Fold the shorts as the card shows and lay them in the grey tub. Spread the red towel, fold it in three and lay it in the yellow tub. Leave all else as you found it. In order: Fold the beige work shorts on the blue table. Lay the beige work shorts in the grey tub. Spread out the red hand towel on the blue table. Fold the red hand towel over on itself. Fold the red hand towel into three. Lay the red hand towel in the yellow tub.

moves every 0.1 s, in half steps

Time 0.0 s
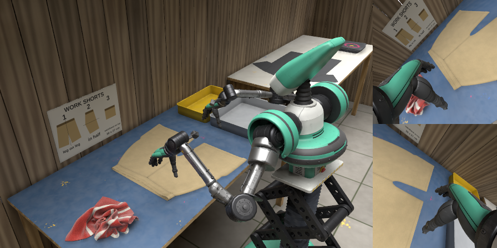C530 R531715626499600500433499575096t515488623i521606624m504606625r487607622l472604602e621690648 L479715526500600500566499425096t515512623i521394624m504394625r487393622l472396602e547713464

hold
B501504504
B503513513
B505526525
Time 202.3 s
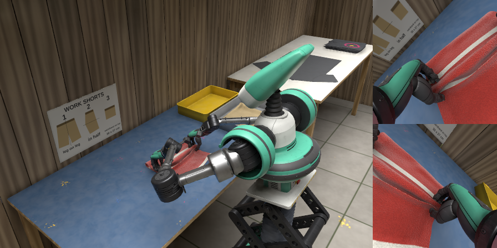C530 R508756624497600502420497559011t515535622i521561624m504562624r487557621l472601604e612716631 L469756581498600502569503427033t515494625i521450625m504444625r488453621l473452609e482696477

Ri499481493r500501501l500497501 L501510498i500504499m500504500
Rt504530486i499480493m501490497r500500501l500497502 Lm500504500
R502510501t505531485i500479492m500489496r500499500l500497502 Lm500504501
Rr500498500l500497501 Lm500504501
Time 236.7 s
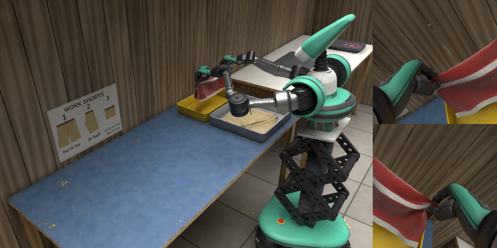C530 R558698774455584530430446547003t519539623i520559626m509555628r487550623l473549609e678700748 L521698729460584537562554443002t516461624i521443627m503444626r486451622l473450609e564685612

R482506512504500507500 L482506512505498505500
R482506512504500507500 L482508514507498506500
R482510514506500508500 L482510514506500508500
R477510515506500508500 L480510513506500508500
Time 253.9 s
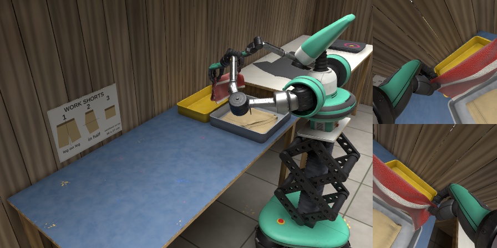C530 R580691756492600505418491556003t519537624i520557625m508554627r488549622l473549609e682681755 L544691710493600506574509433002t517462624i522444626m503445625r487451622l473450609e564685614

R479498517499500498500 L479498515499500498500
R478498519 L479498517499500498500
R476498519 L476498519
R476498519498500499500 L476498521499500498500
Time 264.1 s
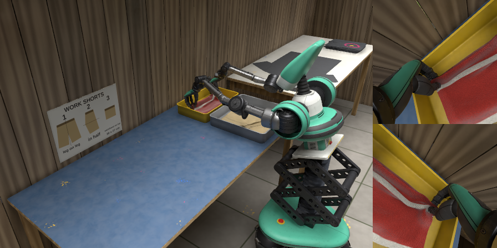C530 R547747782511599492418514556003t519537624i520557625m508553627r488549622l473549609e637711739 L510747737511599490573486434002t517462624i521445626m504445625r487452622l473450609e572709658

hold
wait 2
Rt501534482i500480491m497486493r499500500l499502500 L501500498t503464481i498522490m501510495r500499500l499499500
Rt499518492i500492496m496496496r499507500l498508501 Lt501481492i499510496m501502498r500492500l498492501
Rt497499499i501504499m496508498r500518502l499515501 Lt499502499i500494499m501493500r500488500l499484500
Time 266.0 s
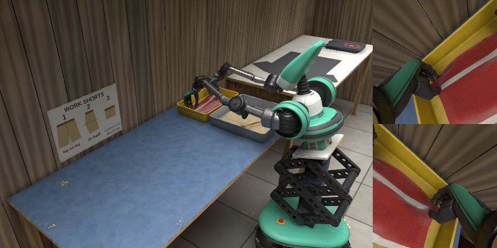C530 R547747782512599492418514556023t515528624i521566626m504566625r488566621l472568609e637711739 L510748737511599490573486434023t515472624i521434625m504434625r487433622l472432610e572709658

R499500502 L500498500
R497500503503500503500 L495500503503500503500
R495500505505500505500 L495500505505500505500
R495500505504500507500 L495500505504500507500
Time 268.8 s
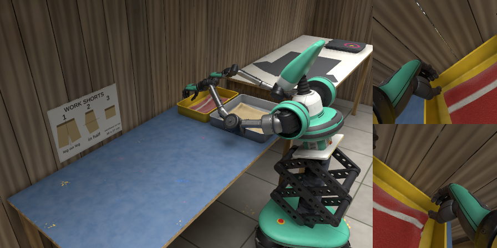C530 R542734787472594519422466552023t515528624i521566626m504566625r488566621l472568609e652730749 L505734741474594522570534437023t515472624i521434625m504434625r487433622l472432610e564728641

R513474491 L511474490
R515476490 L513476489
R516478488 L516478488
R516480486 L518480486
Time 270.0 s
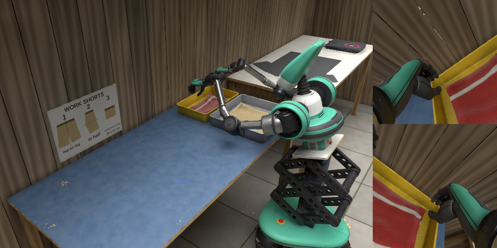C530 R552723779474595518421468553023t515528624i521566626m504566625r488566621l472568609e656730752 L515723733476595521570532436023t515472624i521434625m504434625r487433622l472432610e561729636

R513488489499500498500 L515488490
R513488489 L513488489498500499500
R513490489 L513490489
R513492491 L513490491
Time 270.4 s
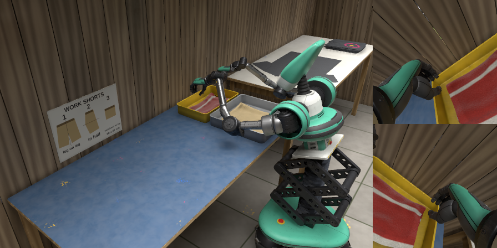C530 R555721776475595517421469553023t515528624i521566626m504566625r488566621l472568609e657730753 L518721731477595520571531436023t515472624i521434625m504434625r487433622l472432610e561729636

R511490490498500499500 L512490493499500498500
R509490490 L510490492
R508492492 L508492492
R508494494501500498500 L508494492
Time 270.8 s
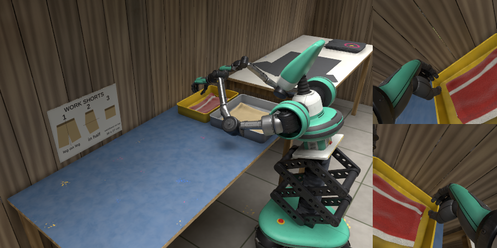C530 R557719775475595517421470554023t515528624i521566626m504566625r488566621l472568609e658730753 L520719729478595520571530436023t515472624i521434625m504434625r487433622l472432610e561728635

R507494496 L505496495
L502496499
hold
hold
hold
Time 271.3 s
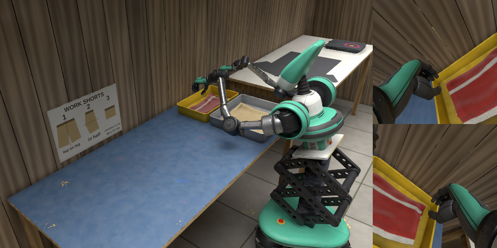C530 R557718774476596517421470553023t515528624i521566626m504566625r488566621l472568609e658730753 L520719729478596520571530436023t515472624i521434625m504434625r487433622l472432610e561728635

R501492498 L502492499
R502478499e498486491 L503478497e508484502
R502460499499500502500e498470483 L503460497e517470505
R503446497501500502500e500456477 L505446497501500502500e523456506
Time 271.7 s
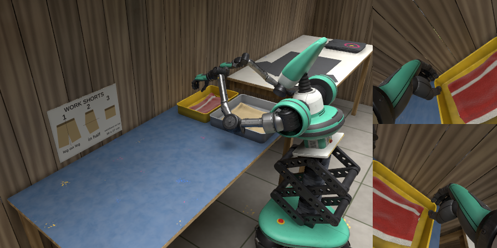C530 R557712774475595517421470553023t515528624i521566626m504566625r488566621l472568609e657726752 L521712728478595520571530436023t515472624i521434625m504434625r487433622l472432610e562725636

R505444497e496452474 L505444497e525452507
R502448499e498450477 L502448499e525450507
R500458500e501452480 L498458499e522452502
R498460499e503454480 L499462502e520454501
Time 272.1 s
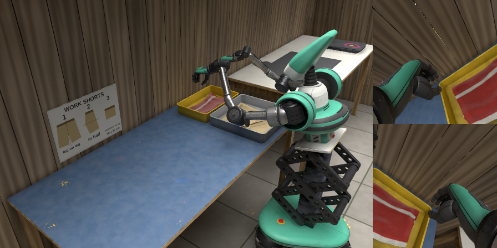C530 R558701774475595517421470553023t515528624i521566626m504566625r488566621l472568609e657715747 L521701728477595520571530436023t515472624i521434625m504434625r487433622l472432610e567714637

R500460500e503454482 L500460500e520454501
R500462500e503454482 L500462500e520456501
R500466500e503456482 L500466500e519456499
R499464502e503456482 L498464499e518454501
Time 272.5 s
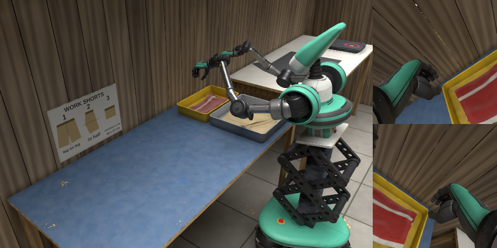C530 R558693774475595517421470553023t515528624i521566626m504566625r488566621l472568609e658705743 L521693728477595520571530436023t515472624i521434625m504434625r487433622l472432610e571704637

R499464502e501456482 L499466502e520456503
R498468501e499458479 L499468502e520458503
R498476501e501462480 L498476499498500499500e520462501
R499490502498500499500e500478484 Le517476505
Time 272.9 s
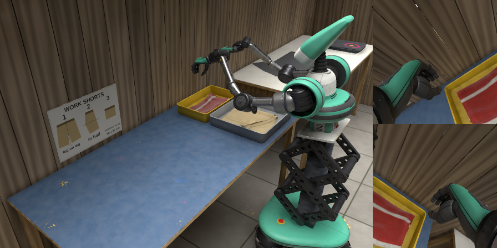C530 R557687774475595517421470553023t515528624i521566626m504566625r488566621l472568609e658696739 L521686728477595520571530436023t515472624i521434625m504434625r487433622l472432610e576695638

R500500500e499494489 L499502502
Re497504497 L498506501501500498500
R498498501
hold
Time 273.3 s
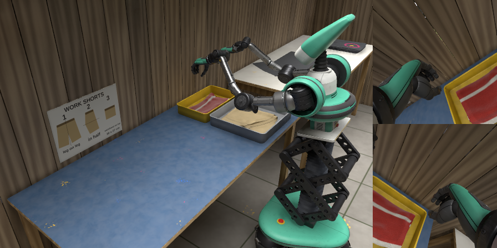C530 R557688775475596516421471553022t515528624i521566626m504566625r488566621l472568609e658696737 L520688729479596520571529436023t515472624i521434625m504434625r487433622l472432610e577694638

hold
R510496494t500495500i500505500m500505500r500505500l500506500 L506494491t500506500i500494500m500494500r500494500l500494500
R517496492t500489500i500511500m500511500r500511500l500511500 L510496486t500512500i500488500m500488500r500489500l500488500e492506483
R520498493t500484500i500516500m500516500r500513500l500516500 L509498480t500517500i500484500m500484500r500488500l500484500e488506476
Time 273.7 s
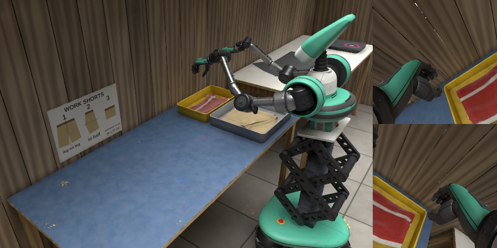C530 R559687774475595516421470553037t515521625i521573626m504573625r488573621l472576610e659697737 L522687727478596520571530436039t515480624i521426626m504426625r487426622l472423610e576695637

R521498491t500482500i500518500m500518500r500514501l500517499 L510500478t500518500i500483500m500482500r500486500l501486500e490508477
R523498490501502498500t500482500i500518500m500518500r500517500l500515498 L513498474t500518500i500482500m500482500r500483500l501487498e493512478
R528498489t500481500i500517500m500518500r500518500l501512497 L515498473500498500500t500518500i500485500m500482500r500480500l500488496e495514480
R532498490t500482499i500514500m501517500r500519499l500512495 L514498471t501518499i500486500m500483500r500480500l500486494
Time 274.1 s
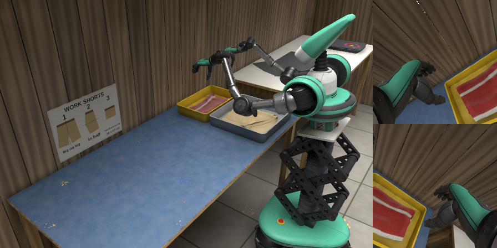C530 R565687772476596517421471554083t515498625i521596626m503596625r488594622l472595607e662699738 L524687721478595520571530437084t514502624i521405626m504403625r487404622l473407608e575697631

R532498488t500486498i500510499m501513500r500512500l500510495 L516498469t501513499i500491500m500488500r500488499l500490496
R533498486500502500500i500508498r500508500l499508496 L517498467i500492499m500493500r500492499l500493496
R535498486r500505500 L517498465l499495498
R537498485l500502499 L518498461
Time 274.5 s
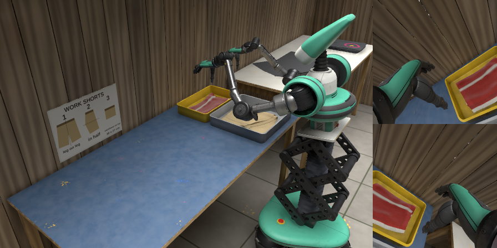C530 R572687769476595517422470555096t515488623i521606624m504606625r488606622l472604602e666704740 L528687714478595520571530437096t516512623i521395624m504394626r487393621l472396602e574702626

R539498485 L520498462500498500500
R539500485 L520498462
R541498484500502500500 L521498460
R541498484 L519498458
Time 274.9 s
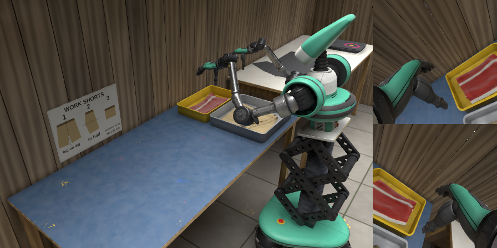C530 R581687766475595518423470556096t515488623i521606624m504606625r488607622l472604602e672708740 L532687705477595520572530437096t516512623i521394624m504394626r487393621l472397603e574706621

R542500482501502498500 L519498458498498499500
R541498484 L521498458
R541498484 L521500458
R543498485498502499500 L521498458
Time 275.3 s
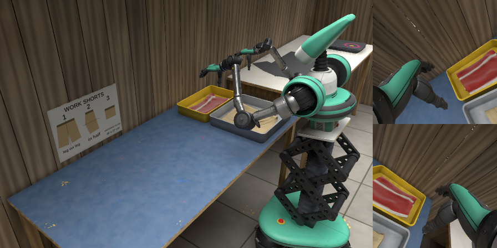C530 R590687762476595518423470556096t515488623i521606624m504606625r488607622l472604602e677711741 L537687696477595519572530438096t516512623i521394624m504394626r487393621l472397603e574709615

R544498483 L521498458500498500500
R542498482 L521498458
R541500484501502498500 L521500458
R541500484 L521500458
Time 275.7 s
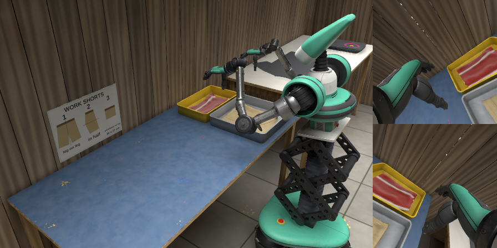C530 R599687759476595518424470558096t515488623i521606624m504606625r488607622l472604602e682714741 L542687687476595519573530439096t516512623i521394624m504394626r487393621l472397603e575712608

R540498484 L521498460
R539498485 L520498462500498500500
R539498485500502500500 L518500461
R537500485 L518500463
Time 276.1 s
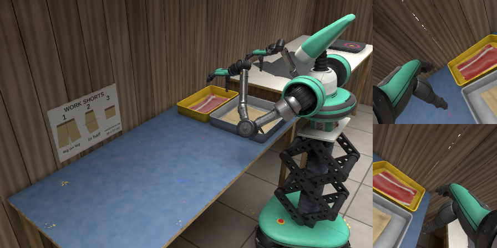C530 R608687756476595519425470558096t515488623i521606624m504606625r488607622l472604602e687716741 L546687679476595519573531439096t516512623i521394624m504394626r487393621l472397603e576714603

R535498486 L518498463
R534498488 L517498465
R532500488 L514498469499498498500
R530500487501502498500 L514500471
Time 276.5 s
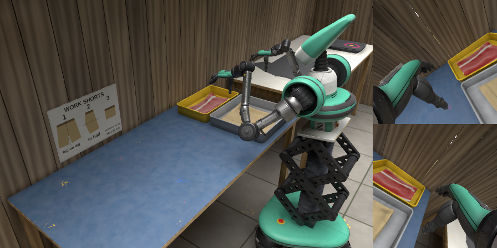C530 R615687753476595519425470558096t515488623i521606624m504606625r488607622l472604602e691718741 L549687672477595519574530440096t516512623i521394624m504394626r487393621l472397603e577716598

R528498489 L513500473
R525500490e519498507 L513498474e499498473
R523500492e524494510 L512500476500500500500e496492468
R520498493e522492510 L509498480e496492470
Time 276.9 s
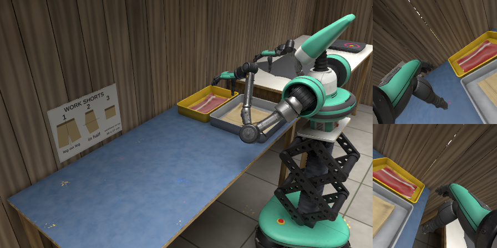C530 R620687751477595519425470559096t515488623i521606624m504606625r488607622l472604602e695718742 L552687667477595519574530440096t516512623i521394624m504394626r487393621l472397603e577716593

R516498494e520492509 L508498484e498492477
R509500496e513494506 L506500491e500494485
hold
R500500500500502500500
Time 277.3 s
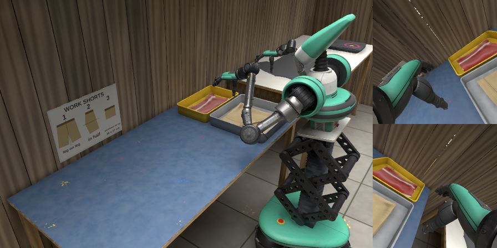C530 R622687751477595519425470559096t515488623i521606624m504606625r488607622l472604602e698717743 L553687665477595519574530440096t516512623i521394624m504394626r487393621l472397603e577715589

hold
hold
hold
hold
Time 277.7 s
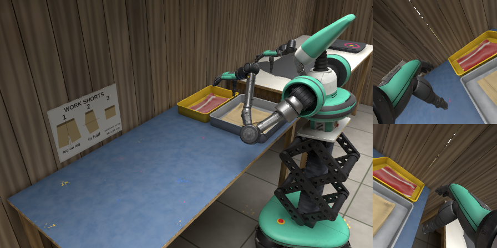C530 R622687751477595519426470560096t515488623i521606624m504606625r488607622l472604602e698717743 L553687665477595519574530440096t516512623i521394624m504394626r487393621l472397603e577715589

hold
hold
hold
hold
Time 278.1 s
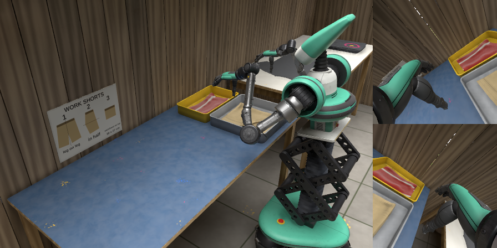C530 R622687751477595519426470560096t515488623i521606624m504606625r488607622l472604602e698717743 L553687665477595519574530440096t516512623i521394624m504394626r487393621l472397603e577715589

hold
hold
hold
hold
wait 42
done
